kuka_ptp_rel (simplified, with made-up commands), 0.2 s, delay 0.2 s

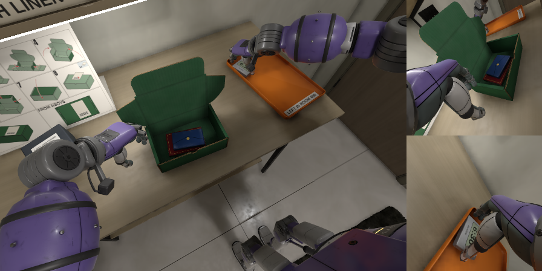R joints 82 21 -93 58 43 -49 36, 644 -136 928, 9 -29 -95, 96 29 0, 83, tips 15 -1 126, 21 98 126, 4 97 125, -13 99 121. L joints 28 64 -15 95 93 -64 -44, 440 339 1006, 6 -6 -100, -65 76 -9, 50, tips 15 -14 124, 21 -80 125, 4 -79 125, -12 -80 121. Torso joints 528. Base. Camera 160 271 1500, 43 -20 -88, -45 -89 -1

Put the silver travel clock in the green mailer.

R: PTP_REL {A1 -0.01, A2 -0.02, A3 0.01, A4 -0.06, A5 0.02, A6 0.02, A7 -0.03}
R: GRIP(84.8)
R: SET_thumb({thumb_x 0.0, thumb_y -10.4, thumb_z -2.1})
R: SET_index({index_x 0.0, index_y 5.2, index_z -1.2})
R: SET_middle({middle_x 0.0, middle_y 3.5, middle_z 0.0})
L: GRIP(51.0)
